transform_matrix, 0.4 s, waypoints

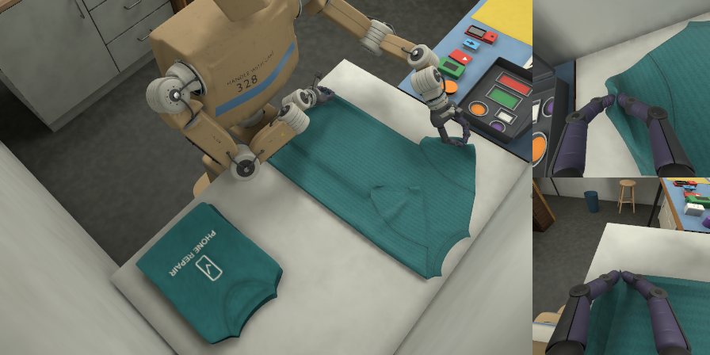R 204 215 39, -8 82 -56, 100 10 0, 0, tips 0 -10 147, 0 6 147. L 665 285 64, 74 -3 -67, -20 -96 -18, 0, tips 0 2 145, 0 -15 145. Base. Camera 746 -611 1163, -37 33 -87, 74 66 -6
right matrix: -0.057 0.995 -0.081 0.204 0.557 0.099 0.825 0.215 0.829 0.002 -0.560 0.039; gripper: 0.000; thumb: 0.000 -0.010 0.147; index: 0.000 0.006 0.147
left matrix: 0.643 -0.201 0.739 0.665 -0.271 -0.962 -0.026 0.285 0.716 -0.183 -0.673 0.064; gripper: 0.000; thumb: 0.000 0.002 0.145; index: 0.000 -0.015 0.145
base: 0.000 0.000 0.000

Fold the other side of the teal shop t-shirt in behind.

right matrix: -0.068 0.995 -0.071 0.204 0.564 0.097 0.820 0.199 0.823 0.015 -0.568 0.057; thumb: 0.000 0.020 0.129; index: 0.000 -0.033 0.119
left matrix: 0.535 -0.362 0.764 0.664 -0.500 -0.864 -0.059 0.258 0.681 -0.350 -0.643 0.105; thumb: 0.000 -0.022 0.129; index: 0.000 0.021 0.124
